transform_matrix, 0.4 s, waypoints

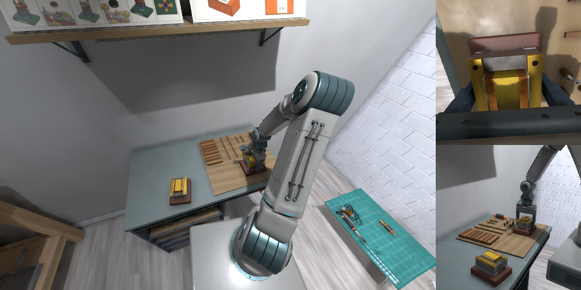R 461 -152 61, 0 0 -100, 99 13 0, 88. Base. Camera 2 137 748, 67 -11 -73, -17 -99 0
matrix: -0.133 0.991 0.001 0.461 0.991 0.133 -0.004 -0.152 -0.004 0.001 -1.000 0.061; gripper: 0.088
base: 0.000 0.000 0.000

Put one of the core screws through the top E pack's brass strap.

matrix: -0.133 0.991 0.001 0.465 0.991 0.133 -0.004 -0.152 -0.004 0.001 -1.000 0.120
